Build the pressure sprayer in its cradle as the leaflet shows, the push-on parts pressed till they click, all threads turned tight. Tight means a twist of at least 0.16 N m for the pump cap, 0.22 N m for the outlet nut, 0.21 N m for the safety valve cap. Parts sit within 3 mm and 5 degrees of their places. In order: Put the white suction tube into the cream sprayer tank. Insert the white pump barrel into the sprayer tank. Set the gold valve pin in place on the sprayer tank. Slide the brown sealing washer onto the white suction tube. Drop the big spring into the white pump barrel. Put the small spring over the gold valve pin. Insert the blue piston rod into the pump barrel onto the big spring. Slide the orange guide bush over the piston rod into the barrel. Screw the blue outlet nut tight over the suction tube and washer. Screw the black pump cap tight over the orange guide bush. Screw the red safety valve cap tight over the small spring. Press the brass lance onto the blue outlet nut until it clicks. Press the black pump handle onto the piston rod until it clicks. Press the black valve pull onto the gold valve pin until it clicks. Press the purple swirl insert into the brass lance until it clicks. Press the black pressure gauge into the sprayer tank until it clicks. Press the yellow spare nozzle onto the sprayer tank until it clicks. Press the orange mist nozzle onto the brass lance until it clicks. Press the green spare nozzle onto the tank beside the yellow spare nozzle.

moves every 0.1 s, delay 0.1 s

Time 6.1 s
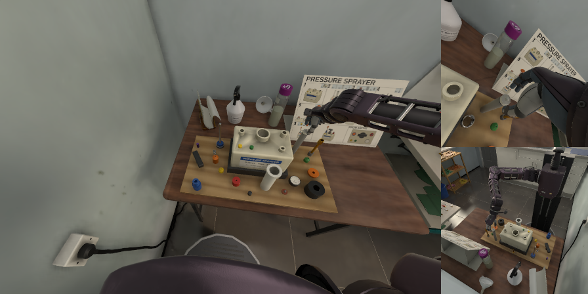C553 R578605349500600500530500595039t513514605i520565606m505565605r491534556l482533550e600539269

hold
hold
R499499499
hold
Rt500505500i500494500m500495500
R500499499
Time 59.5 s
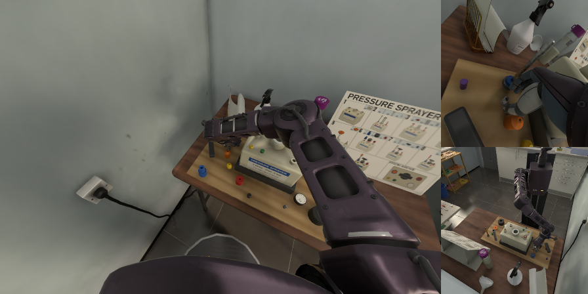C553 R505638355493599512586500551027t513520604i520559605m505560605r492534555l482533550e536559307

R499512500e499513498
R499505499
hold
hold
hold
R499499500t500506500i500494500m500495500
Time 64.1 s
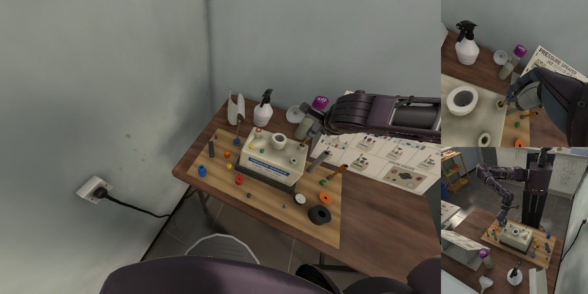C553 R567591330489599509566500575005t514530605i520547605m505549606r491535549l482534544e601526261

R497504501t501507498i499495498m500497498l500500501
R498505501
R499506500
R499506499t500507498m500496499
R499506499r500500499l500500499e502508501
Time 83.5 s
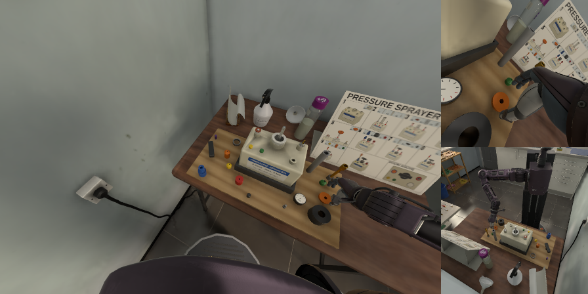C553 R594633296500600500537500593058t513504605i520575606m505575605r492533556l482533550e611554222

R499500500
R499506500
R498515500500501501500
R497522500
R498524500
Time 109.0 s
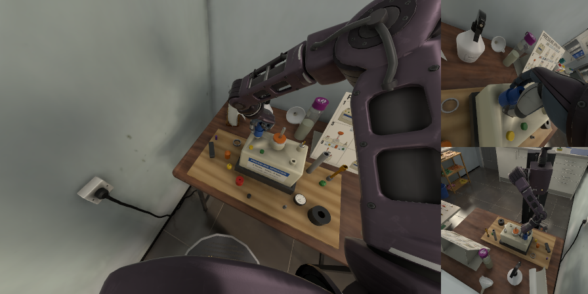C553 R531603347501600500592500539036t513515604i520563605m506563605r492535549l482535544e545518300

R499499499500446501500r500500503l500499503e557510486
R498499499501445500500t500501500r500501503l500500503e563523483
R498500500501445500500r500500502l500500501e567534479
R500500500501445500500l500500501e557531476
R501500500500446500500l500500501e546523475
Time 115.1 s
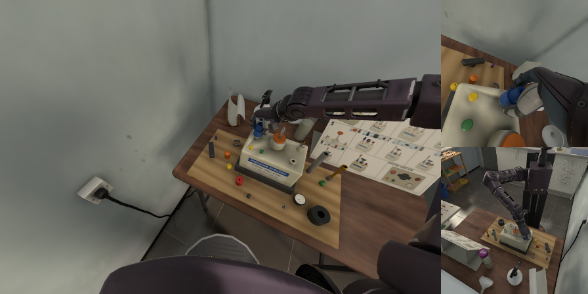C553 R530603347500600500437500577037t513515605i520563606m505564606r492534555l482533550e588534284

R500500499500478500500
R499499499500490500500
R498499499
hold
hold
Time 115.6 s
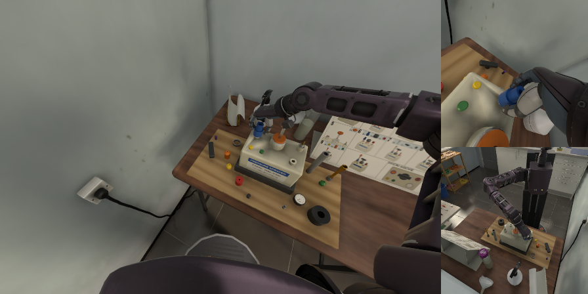C553 R530603347500600500420500559037t513515605i520563606m505564606r492534555l482533550e589540284

hold
R499500499t500505500i500494500m500494500
hold
Rt500505500i500494500m500494500
Rt500501499i500498499m500498499
Rt500508498i500496498m500496498r500500499
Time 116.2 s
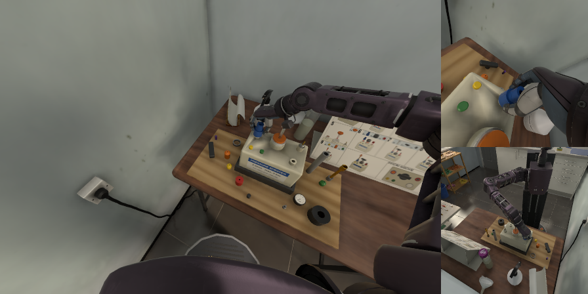C553 R530603347500600500420500560029t513517605i520559606m505560606r492534555l482533550e589541284

R499500499500502500500t501515497i499493498m500493497r500500497l501500498
R499500499500515500500t501518496i499491498m499491497
R499499499500528500500e500486497
R499500498500538500500i499491498m499491497r500500498l501500498e503500497
R499500499500545500500m500490497r500500498e503514500
R500500500500551500500t503517496r500500498l500500498
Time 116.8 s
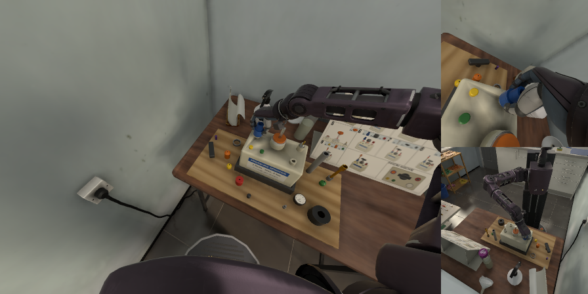C553 R530603346500600500441501580027t512519604i520558605m505559605r492533552l483533547e589538283

R499499500501555500500
R498499500501556500500r500500498l500500498e475499522
R498500500500555500500e464482526
R498500500500556500500e452466528
R498500499500556500500r500501498l500501499e442458526
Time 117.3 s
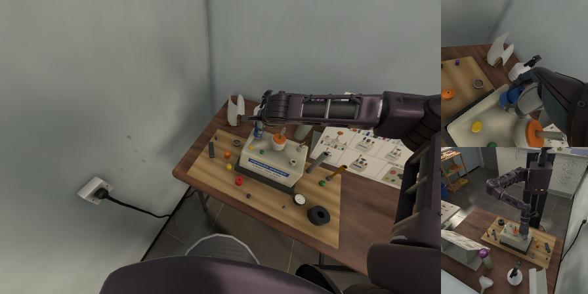C553 R530603347500600500532501595027t512519604i520558605m505559605r492533549l482533544e577536293

R499500499500556499500e435459522
R499500499499556499500e432465517
R499500499499556499500e437479513
R499500499500557500500e443490510
R499500499500551500500t504517495r500501499l500501499e451497507
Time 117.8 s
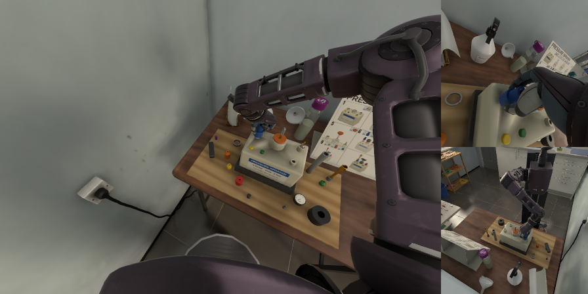C553 R531604347500600500595500532027t512519604i520558605m505559605r492534548l482534543e548523301

R498499499500533500500
hold
hold
Rt502517496r499501500
hold
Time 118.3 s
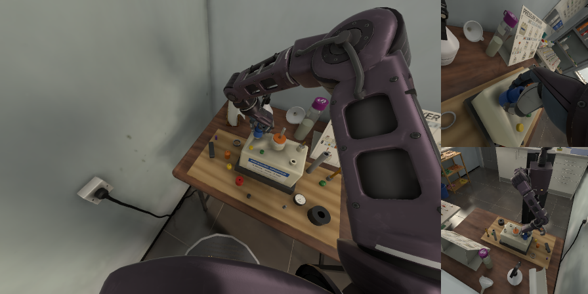C553 R530604346500600500600500494027t514519604i520558605m505559605r492535547l482535543e540523302

hold
R498499499
Re497497499
hold
hold
hold
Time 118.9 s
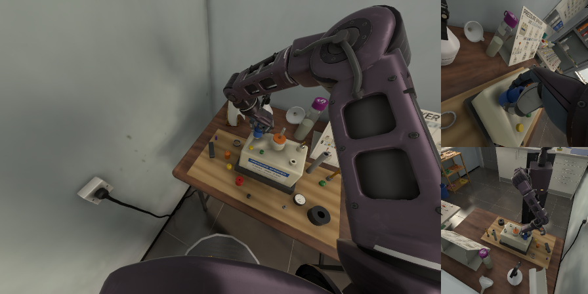C553 R530604346500600500600500494027t514519604i520558605m505559605r491536547l482535543e539522302

R499499500500498500500t501512497i499493499m500494498
R498499499500495500500t500504500i500498500m500498500
R498498499501494500500t500499500i500501500m500501500
R499498499501491500500t500497500i500503500m500503500
R499499499500480500500t500496500i500503500m500504500
R500499499500467500500e517489493
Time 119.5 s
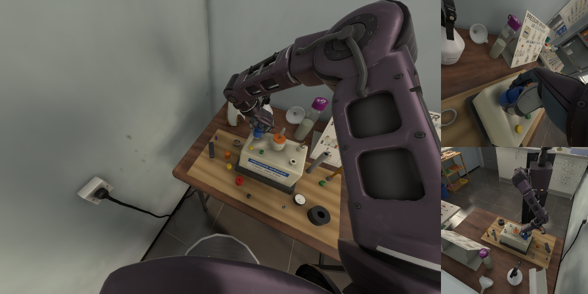C553 R530603346500600500600500504032t514517605i520561606m505561606r491536547l482535543e541520301

R500499499500456500500i500502500m500502500r500500501l500500501e533493492
R499500499500449500500t499500500r500500503l500499503e550503491
R499499499501446500500r500499503l500498505e554507489
R499500499501445500500r500498505l500499503e561516485
R499499499500445500500r500500503e565527481
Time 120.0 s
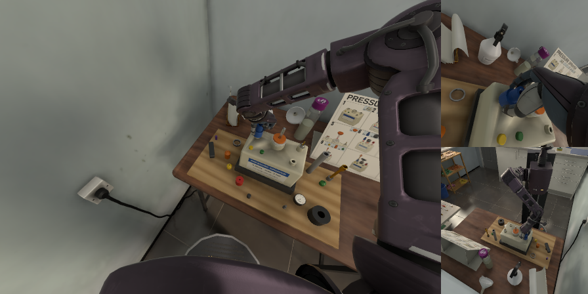C553 R530603347500600500575500567036t513515605i520563606m505564606r491535549l481534545e557519298

R499500500500445500500r500501503l501500501e563533478
R500500500501445500500r500500502
R500500499501446501500r500500502l501500501e540518476
R500499499500450500500l500500501
R500500499500454500500r500500501l500500501
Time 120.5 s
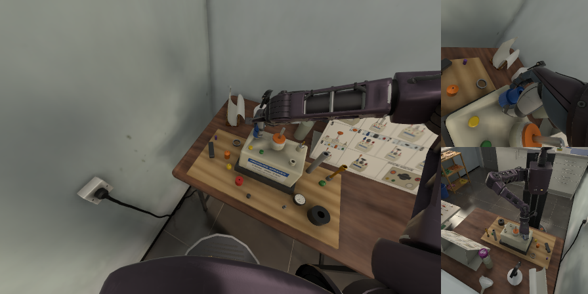C553 R530603346500600500484500599036t513515605i520563606m505564606r491535554l482533548e584531286

R499500500500458500500l500500501
R499499501500462500500r500499501l500500501e508511496
R499499502501465500500e513530496
R500500500500469500500e513539497
R500500499500480501500l501500501
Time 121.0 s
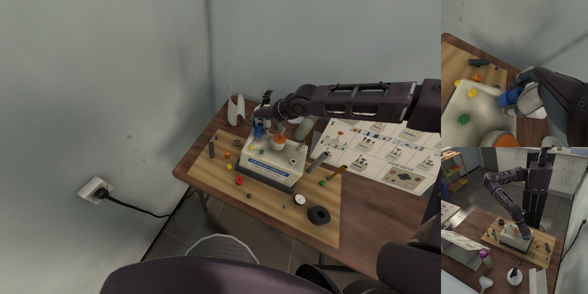C553 R530603347500600500428500569036t513515605i520563606m505564606r491534555l482533549e589538284

hold
hold
hold
R499500498t500503500i500497500m500497500
Rt500506500i500494500m500494500
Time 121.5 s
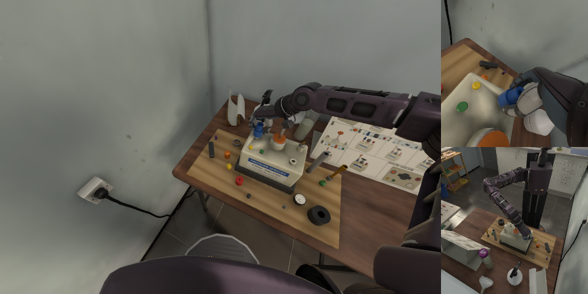C553 R530603347499600500420500560036t513515605i520563606m505564606r491534556l482533550e589541284

R499500498500501499500i500494500
Rt500502500i499494500m500494500
R499500499500500499500t500504499i499497499m500497499
R499500499501502499500t501512497i499494498m500494497r500500498l500500498
R500500499500514499500t501519495i499492497m500492496
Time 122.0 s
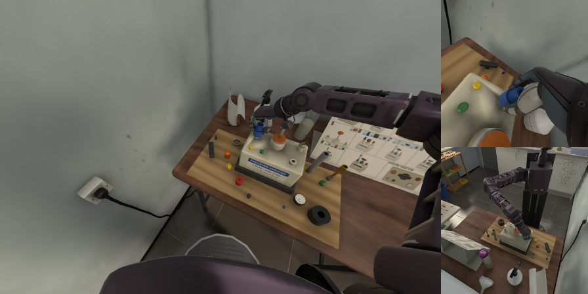C553 R530603346500600500420500560029t513517605i520558606m505559606r491534556l482533550e589541284

R500500499500528500500t501519495i499491498m499491497r500500497e500488498
R499500498500538500500l501500498e502500498
R499500499501545500500t503517495r500500498
R499499500501551500500m500490497r500500498l501500498
R499499500501554500500r500500498l500500498
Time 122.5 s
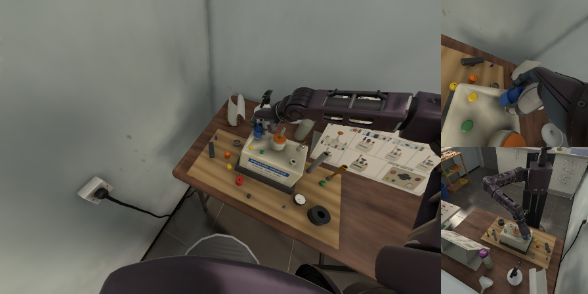C553 R530604346501600500461501592027t512520604i520558605m505560605r492534552l483533547e588540285

R499499500501555500500e475500522
R498500500501556501500r500500498l500500498e464484526
R498500499500556500500e451468528
R498500499500556500500e442461526
R498500499500555499500r500501498l500501499e436462521
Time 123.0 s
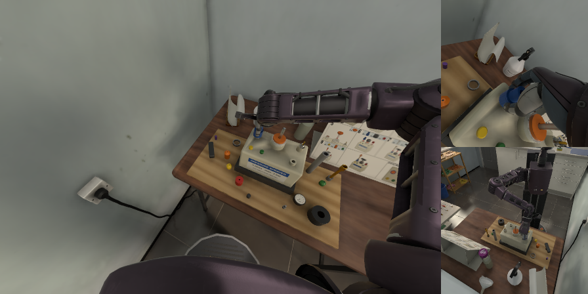C553 R530604346500600500541500591027t513520604i520558606m505560605r492533550l482533544e576535294

R499500499500556500500e434468516
R499499499500556500500e438479512
R499499499500556500500e444491510
R499499499500551500500e449496507
R498499499500533500500
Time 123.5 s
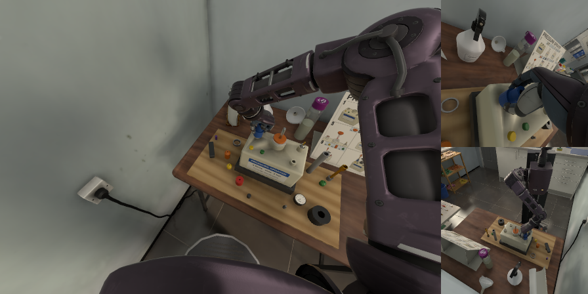C553 R531604346501600500599499513027t513520604i520558606m505559605r492534548l482534543e543522302

hold
R499499498500502500500
hold
Rt502517496m500491497r500501500
R499499499500499500500t501508499i499496499m500496499
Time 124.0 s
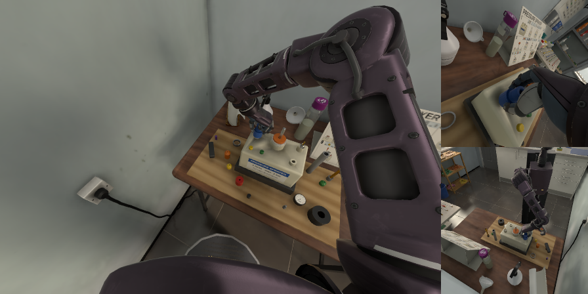C553 R530604346501600500600499494027t513519604i520558606m505559605r492534548l482534543e539522302

R499499499500496500500t500499500i500501500m500501500r500499500
R499499499500494500500t500498500i500503500m500503500r500499500
R499499498500493501500t500496500i500504500m500504500
R499499498500485501500
R500499499500473500500t500498500i500503500r500500501l500500501
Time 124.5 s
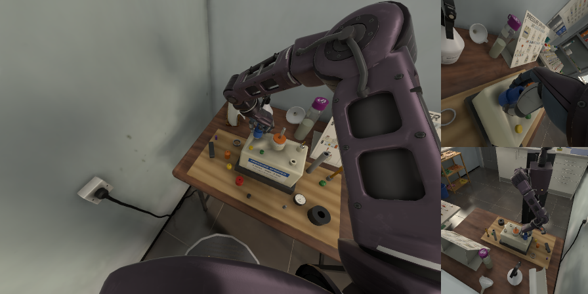C553 R530604346500600500600500505035t513515604i520562606m505563606r492534548l482534543e541521301

R500500499500460500500r500500503l500498502e524489492
R500500498500451500500r500499503l500499504e543498491
R499499499501446500500t499500500r500500505e553504489
R499499499501444500500e559511486
R498500499500445501500l500500501e563522483
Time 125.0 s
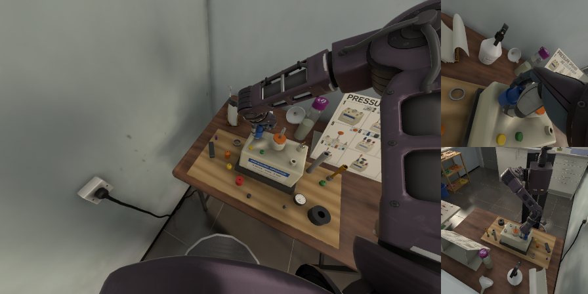C553 R530603346500600500574500568036t513515604i521564606m505564606r492533552l482533547e555519298

R499500499500445500500r500500502l501499503e567534479
R500499500501445500500i499500500e558530476
R501499500501445500500e546523475
R499500500500448500500
R499500499500452500500
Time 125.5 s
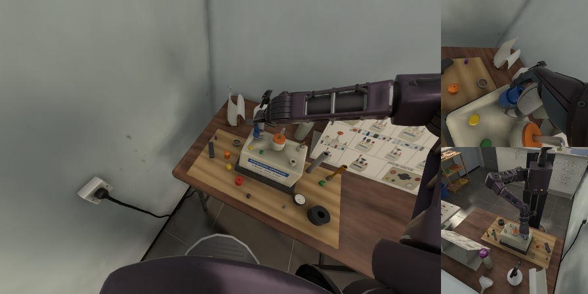C553 R530604346501600500482500598037t512515604i520564606m505564606r492534555l482532550e584531287

R499500499500457500500
R500499500500462500500e505500495
R500499502501465500500e509518497
R500500501501466500500e514538497
R500500499500474500500
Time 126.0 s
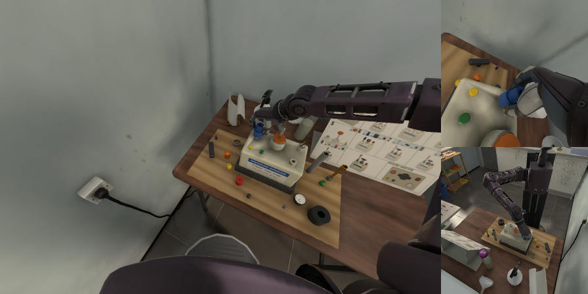C553 R530603346500600500431500573037t512515604i520564606m505564606r492534555l482532550e587532284

hold
R498499499500496500500
hold
hold
hold
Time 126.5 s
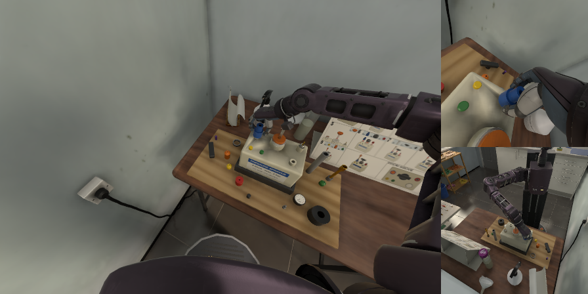C553 R530604346500600500420500560037t512515604i520564606m505564606r492534555l482532550e589541284

Rt500505500i500494500m500494500
R499500500
Rt500505500i500494500m500494500
R499500499500501500500t500501500i500498499m500498499
Rt501508499i500496499m500496499l500501499
R500500499500503500500t501515496i499493498m500493497r500500498l500500498
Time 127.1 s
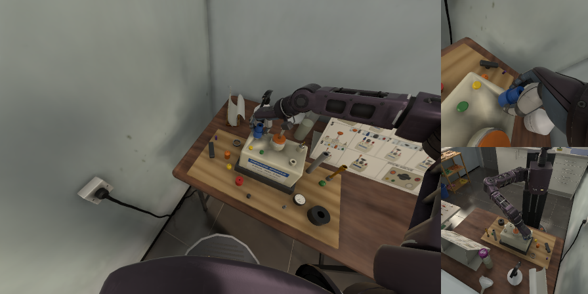C553 R530604346500600500420500560029t512518605i520559605m505560606r492534555l482532550e589541284

R500500499500514500500t502519495i499491498m500491497
R499500499500527500500r500500497l501500498e499487498
R498500498500538500500i499489498m499490497l501500498e501498498
R498500499500545500500r500500498e501512501
R499500500500551500500r500500498l500500498
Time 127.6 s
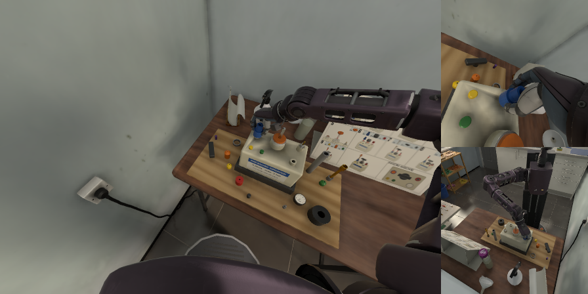C553 R530604346500600500447500585027t511520604i520559605m505559605r492534552l483533547e589537283

R499500500500555500500
R499500500500556500500r500500498l500500498e477501521
R498500500500556500500e465484526
R498500499500556500500t503518495r500501498l500501498e453468528
R499500499500556499500e443459526
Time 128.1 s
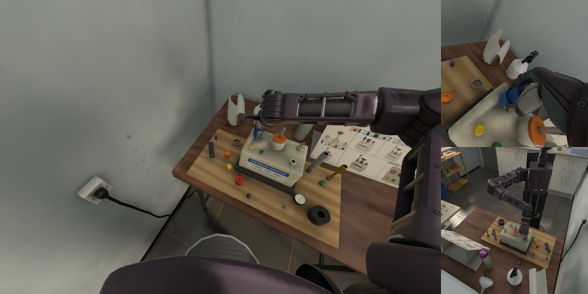C553 R530604346499600500541500591026t511519604i521558606m505558605r492534549l483533544e576536294

R499500499500555499500e436460522
R499500499499556499500e432466517
R499500500499556500500i498490497r499501499l500501499e437478513
R500500500500557500500e444490510
R499500499500551500500e452497507
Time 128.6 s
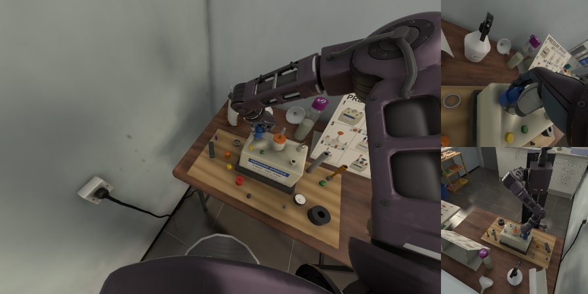C553 R531604346500600500595500531026t512519604i521558605m505558605r492535548l482534543e553523301

R499499499500533500500
hold
hold
Rt504518495m501492497r500501499l500501500
R499500499500497500500t502509498i499496499m500496499r500501500
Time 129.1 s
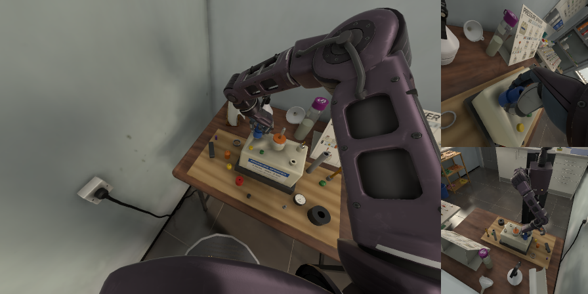C553 R530604346500600500600500493026t512519604i520558605m505558605r491535547l482535543e541523302

R499499499500495500500t499500500i500501500m499500500r500499500l500499500e498496499
R499499500500494500500t499498500i500502500m499502500r500499500l500499500
R498499499500491500500t500496500i500504500m500504500
R498500499500480500500t500497500m500504500
R499499499500467500500t500498500e517489494
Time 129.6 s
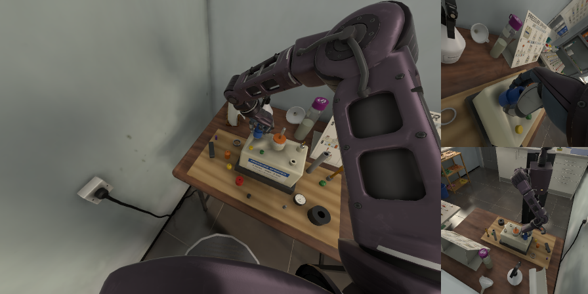C553 R530604346500600500600500508034t512515604i520562605m504562606r492535547l481534543e541520301

R500499499500455500500i500502500m500502500r500500501l501500501e533493492
R500499499500449500500m501501500r500500503l500500503e550503491
R499500499500446500500r500499503l501499505e554506488
R499500499501445500500t501500500r500499505e560516485
R498500499501445501500l500500503e565528481
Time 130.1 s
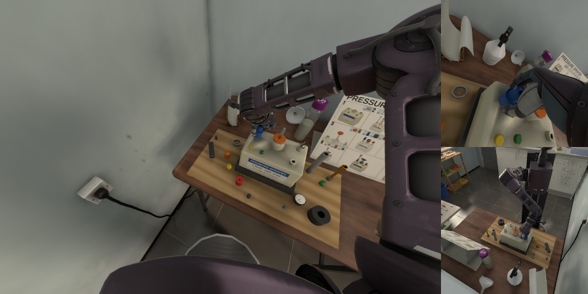C553 R530604346500600499561500579037t512515604i520564605m505564606r492534551l482533547e562521297

R499499499501445501500r500500503l500500501e564533477
R501499500500445500500r500500503l500500501e552525475
R500499500501445500500r500500502l500500501e540518476
R499500500500450500500
R499500499500454501500l500500501
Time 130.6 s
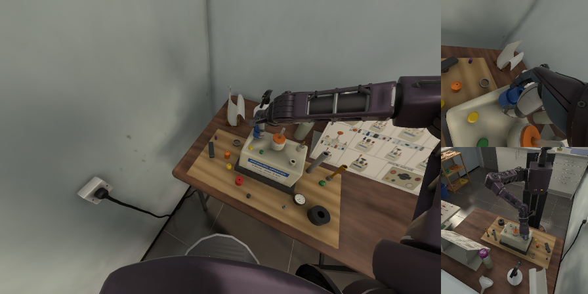C553 R530604346500600500484500599037t513515604i520564605m505564606r492533555l482534549e582531288

R500500500500459500500
R500499501501462500500e507509496
R499499501501465500500e512528496
R499499499500469500500l501499500e513540497
R500499499500480500500
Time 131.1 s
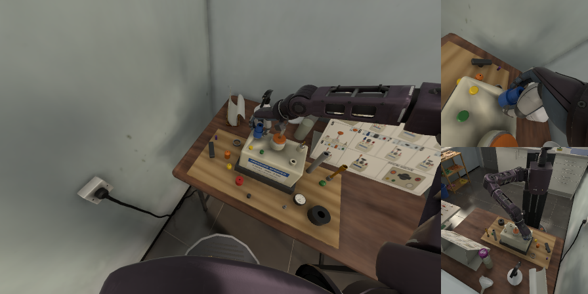C553 R530604346500600500425500566037t513515604i520564605m505564606r492534555l482533550e589538284

R499499499500491500500
R498500499
hold
hold
hold
Rt500505500i499495500m500494500
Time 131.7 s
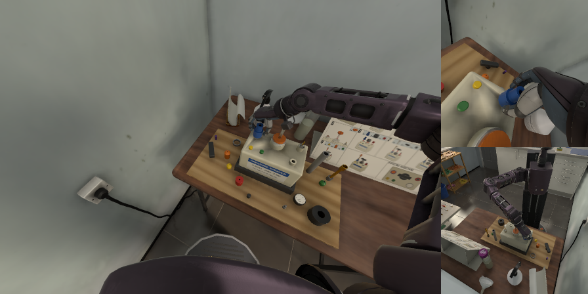C553 R530604346500600500420500560037t513515604i520564605m505564606r492533555l482533550e589542284

R499499499
Rt500505500i500495500m500494500
Rt499500500i500499500m500499499
Rt500507499i500496499m500496498
R500499499500502500500t501514497i499493498m500493497r500500498l500500498
R500500499500514500500t502519495i499491498m500491497
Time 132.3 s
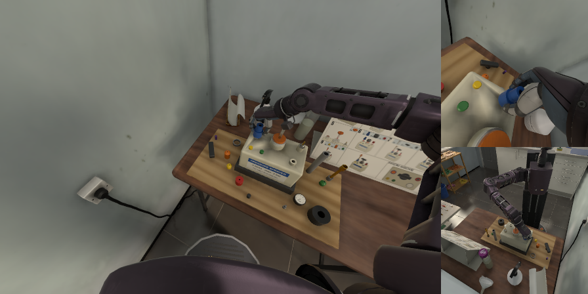C553 R530604346500600500420500560029t513518605i520560605m505559605r492533555l482533550e589541284

R499500499500528500500m500491497r500500497
R498500498500538500500i499490498m500490497l501500498e500493499
R498500498500545500500r500500498e502508500
R499499499500551500500r500500498l501501498
R499499500501555500500m499489497r500500498l500500498
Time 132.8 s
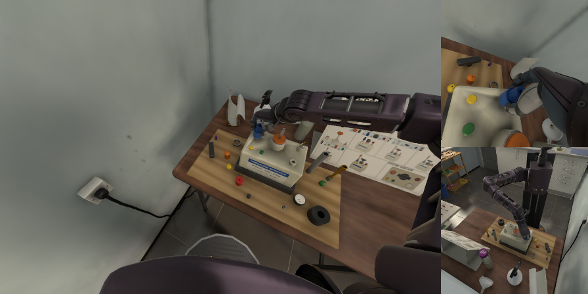C553 R530604346500600499469501595027t512520604i521559605m506559605r492533551l483533546e589540284

R499499500501555500500e476499521
R498500499500556500500r500500498l500500498e464483526
R498500499500556500500e452468528
R498500499499556500500e441460527
R499500499499556499500e435460522
